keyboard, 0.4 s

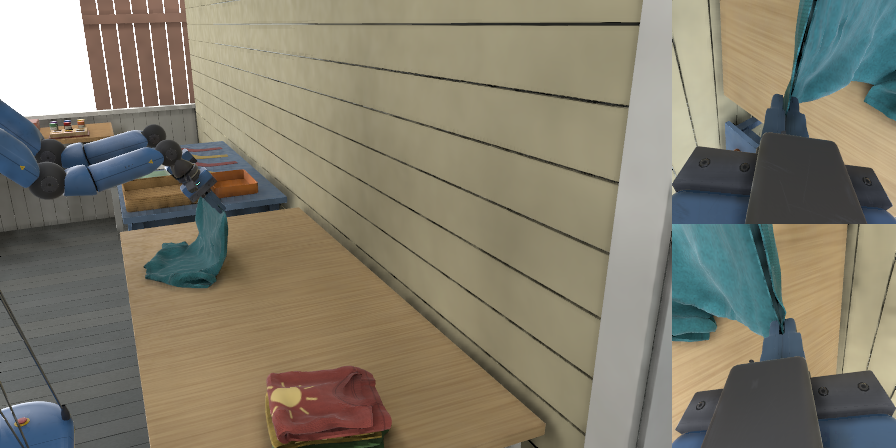R -362 530 1712, 54 81 23, 74 -59 32, 4. L -480 530 1982, 54 81 23, -74 59 -32, 5. Base. Camera 753, -1 33 95, 100 3 0

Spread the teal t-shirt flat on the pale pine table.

R> a21 s8 x4 L> a21 s9 x5 B 23 -1 0.0
